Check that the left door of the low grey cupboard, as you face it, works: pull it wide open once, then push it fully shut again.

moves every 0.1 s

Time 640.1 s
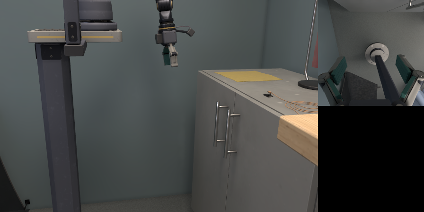C516 R513543542512599493522490403096e491415531

R500500500500500500491
R502501493501499499500
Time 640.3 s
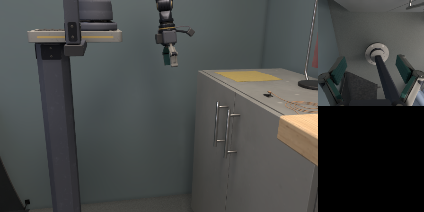C516 R513543542512599493522490403096e491415531

R506503482502498498481
R511505470503496497500
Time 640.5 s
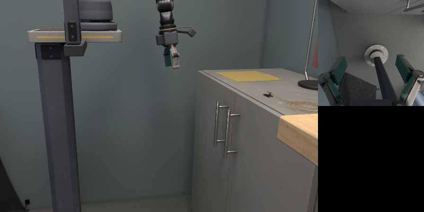C516 R515544537514599495524492403094e491415531

R515507458504495496472
R516507452506494494500
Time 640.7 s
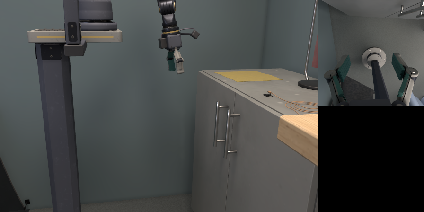C516 R518545527517598500528495404079e491416533

R517507451506493493475e511521515
R519508452506492492500e526528506
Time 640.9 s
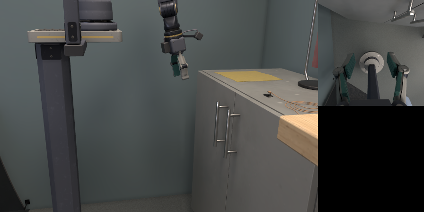C516 R522547516523597506534498406061e493421536

R520509452507492491484e537534498
R520509453507491490500
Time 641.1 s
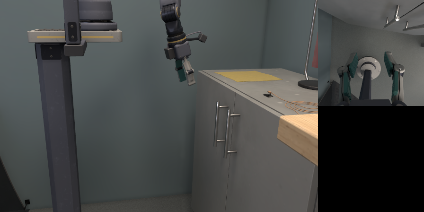C516 R526549505529595513540501408052e502428535

R520511455507490489485
R519512462508490488500
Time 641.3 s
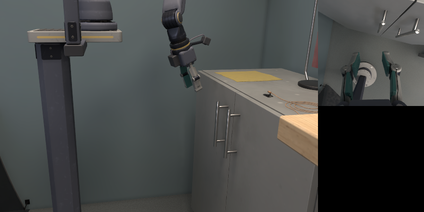C516 R531552495535591521547502412043e513438530

R517511469508490487500
R514510478507490487500
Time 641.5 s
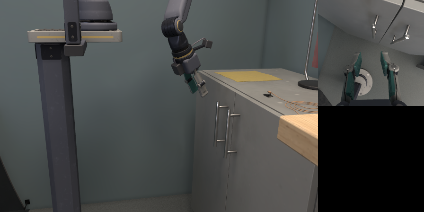C516 R534554489542586529554502416040e522447521

R512509488507491488500
R509507495506493490500
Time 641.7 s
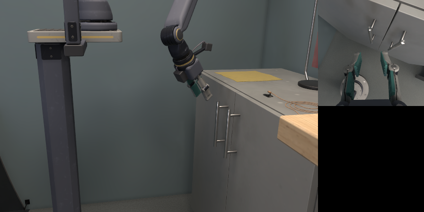C516 R537556487547580536559501420040e527454514

R505505499504495493500e507520491
R503503500502498496500e503514499
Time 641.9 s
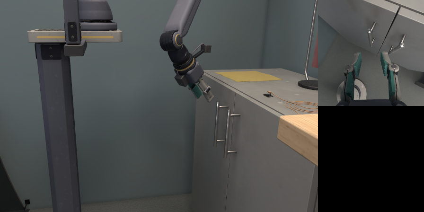C516 R537557486550577540562501422040e529458512

R501501501501499498500
hold
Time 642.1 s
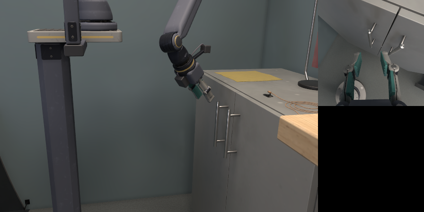C516 R538557487550576540563500422040e529460512

hold
R501501501500500500491
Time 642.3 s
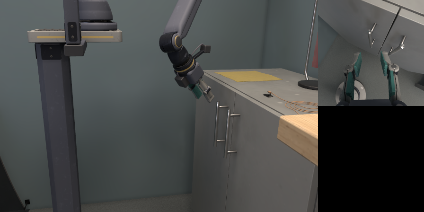C516 R538557487550576540563500422040e529460512

R505508505e498510511
R510517509e496520519
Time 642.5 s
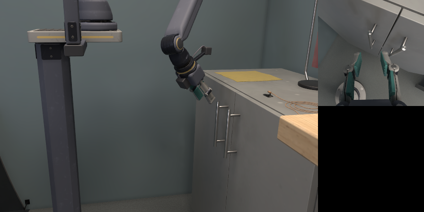C516 R539560488550576541563500422040e529462513

R514525513e496521516
R518530516
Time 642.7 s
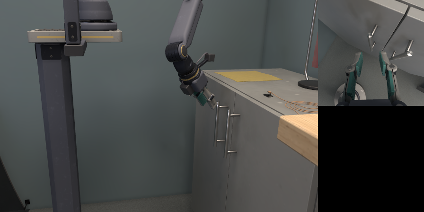C516 R543566491550576541563501422032e528467517

R519531517
R518529516
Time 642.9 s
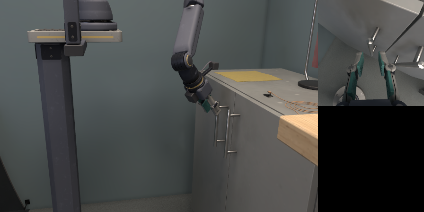C516 R546571494550576541563501422031e527471518

R515525514499500500500
R512520511499500500469
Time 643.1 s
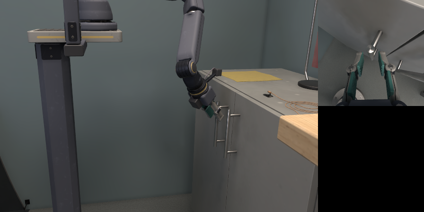C516 R550578498550577541563500422031e527475520

R509514507
R506508505
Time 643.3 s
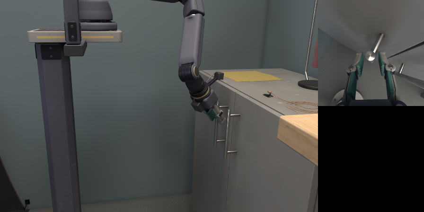C516 R552581499550577540563500422031e527477520

R502504502
hold
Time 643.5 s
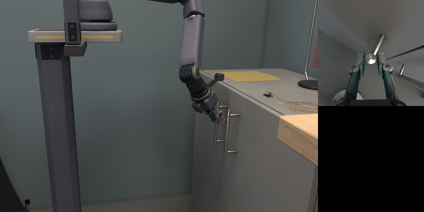C516 R553582500550577540563500422020e527477520

hold
hold
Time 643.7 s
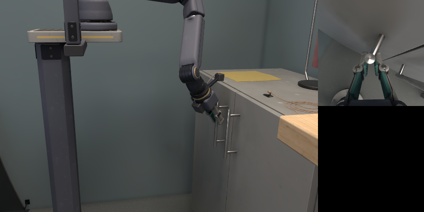C516 R553582500550577540563500422012e527477520

hold
hold
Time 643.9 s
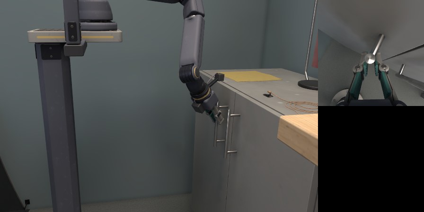C516 R553582500550577540563500422012e527477520

R498500500
R495500500500501500500
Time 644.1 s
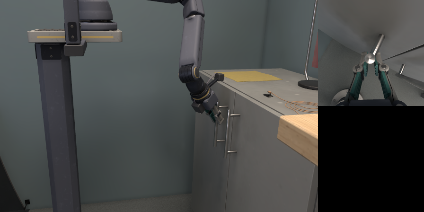C516 R553582500550577540563500422012e527477520

R489500500500503500500
R481500500500506500500
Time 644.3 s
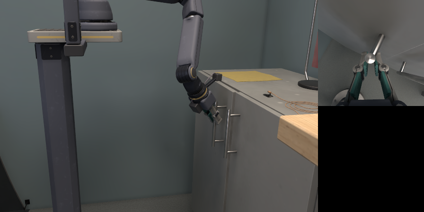C516 R550582499552576538560499420012e526478521

R472500500500509501500
R463500501501511501500
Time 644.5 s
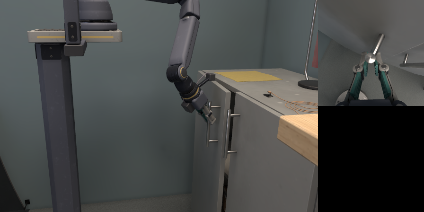C516 R544582499555576534553499415012e526478522

R456500504501513501500
R452500507501514501500
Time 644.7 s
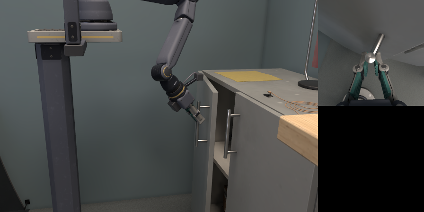C516 R533582500559576527543499410012e525480524

R451500510501515501500
R451500513501516501500
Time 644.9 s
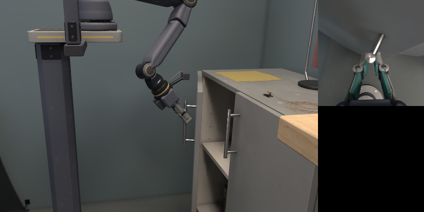C516 R522582502562576520532499405012e523482527

R452500516501516501500
R452500519501515501500
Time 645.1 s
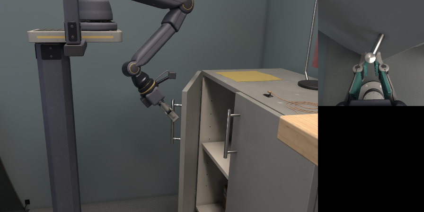C516 R512582506563576511519499402012e520486530

R454500522501515501500
R455500525501516500500
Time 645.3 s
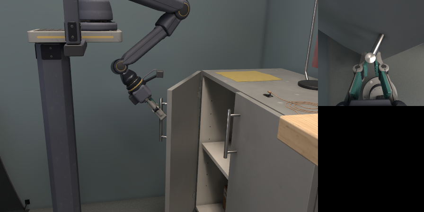C516 R501581511564577503506499400012e517489533

R457500528501516500500
R459500531502515500500
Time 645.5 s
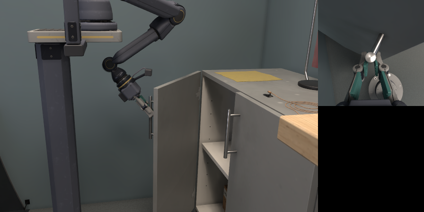C516 R492581517564576495493499400012e514493537

R462500533502515500500
R463500535502516500500
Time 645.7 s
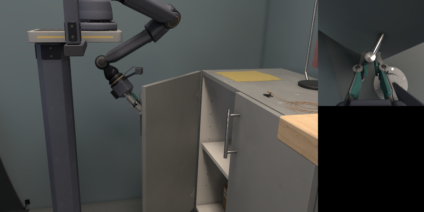C516 R483581525563576487481499402012e510496540

R466500538502516500500
R468500540501516500500
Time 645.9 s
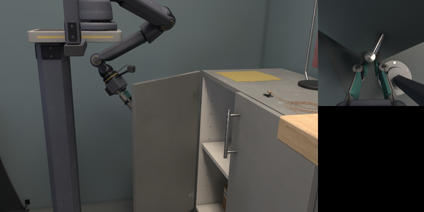C516 R476581533561576479468499405012e506499543

R470500543501516500500
R473500544502516500500
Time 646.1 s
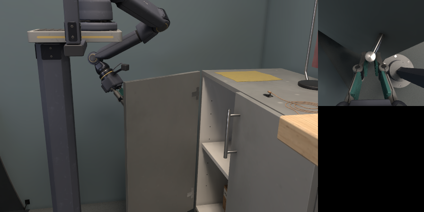C516 R469581543558576471456499410012e501500547

R476500546502515500500
R479500547502516500500
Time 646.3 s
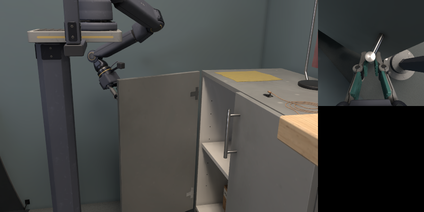C516 R464581553554576464446499416012e496501551

R482500549501516500500
R485500550501516500500
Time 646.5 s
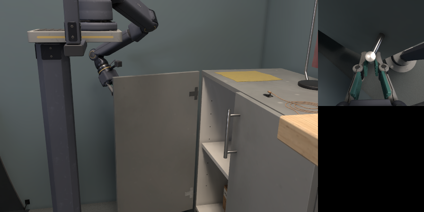C516 R461581561550576459438499422012e490501554

R489500546502515500500
R493500539502512500500
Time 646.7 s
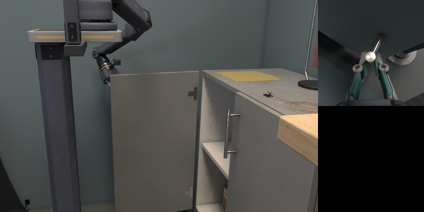C516 R458581573543577452427499432012e484501557

R495500531501509500500
R498500521501507499500
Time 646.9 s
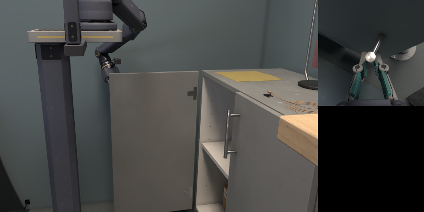C516 R457581579540577450423499437012e479501559

R500500510501504499500
R501500503
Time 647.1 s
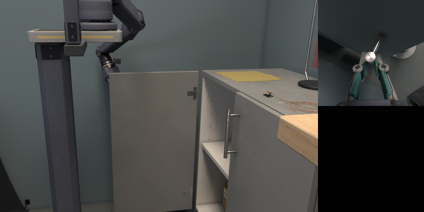C516 R457581580539577449422499438012e477501560

hold
hold
R502500496500498500500
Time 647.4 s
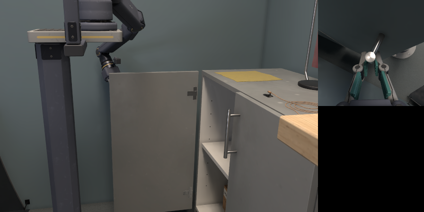C516 R457581580539577449422499438012e477501560

R503500487500495500500
R505500476500491500500
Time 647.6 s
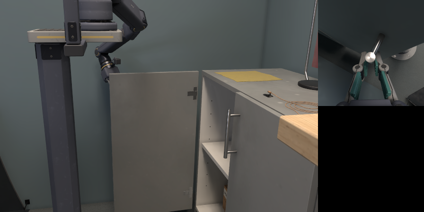C516 R458581577542577452425499434012e479501559

R508500466500488500500
R512500458499486500500
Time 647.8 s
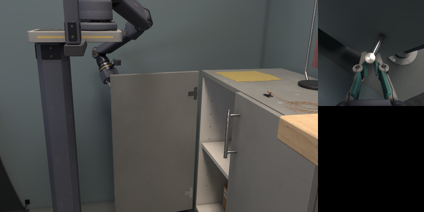C516 R459581568546578457432499427012e485500558

R516500453499484499500
R520500451499484499500
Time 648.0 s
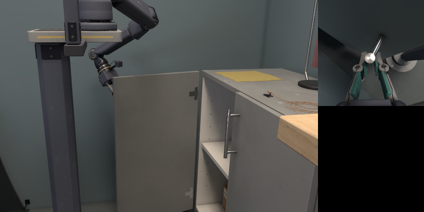C516 R462581558551578463442499418012e490498555

R524500451499484499500
R527500453499484499500
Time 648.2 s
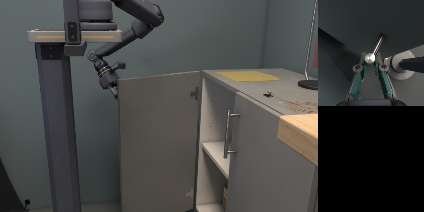C516 R467581547556578470454499411012e495496553

R530500455499484499500
R533500458500484499500
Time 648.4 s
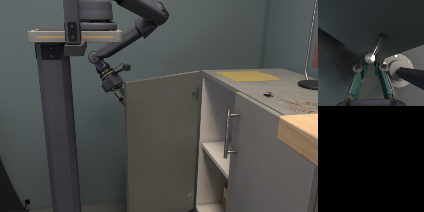C516 R473581537559578478466499406012e499494551

R536500460500484498500
R539500462500484498500
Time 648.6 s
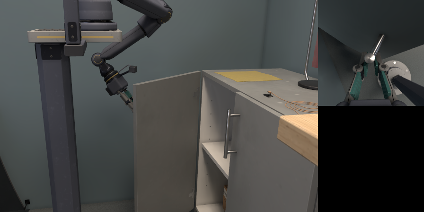C516 R480581528561578486479500402012e503492549

R542500465500484498500
R544501468500484498500
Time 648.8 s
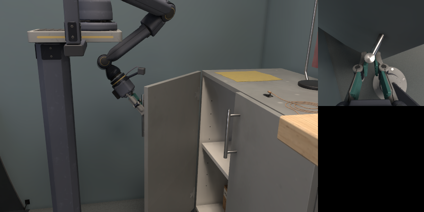C516 R489581519563578495492500400012e505490547

R546501471500484498500
R547501475500484499500
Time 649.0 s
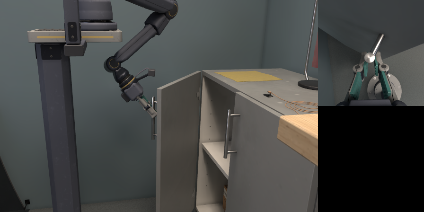C516 R496581514563577501502500400012e508489545

R549501478500484499500
R551501482500484499500
